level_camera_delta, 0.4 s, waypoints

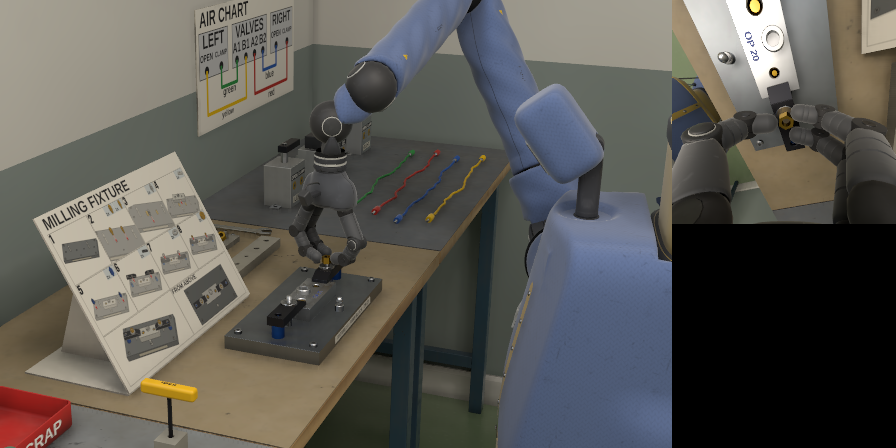R -3 690 1772, 0 100 -1, -77 0 63, 14, tips 0 -19 159, 15 17 160, -15 18 160. Base. Camera 766, 1 33 94, 100 -2 0

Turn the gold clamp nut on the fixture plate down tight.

R500500500501504500487t500506500i500492500m500492500 B500500500
